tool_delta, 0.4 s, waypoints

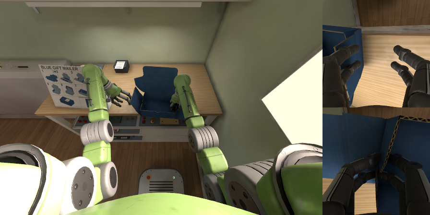R 115 649 453, 0 100 3, -100 0 -4, 0, tips 20 3 143, 18 17 146, -18 7 139, -18 -7 139. L -243 577 442, 39 92 -3, -92 39 8, 63, tips 18 40 147, 18 -39 146, -18 -40 147, -18 39 146. Base. Head 0 55. Camera 1540, 0 82 57, 100 0 0

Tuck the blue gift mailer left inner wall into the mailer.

R500500503500500500500t500508495i500489496m500489494r500511494 L499435510496500499501t500500500i500499500m500499500r500500500
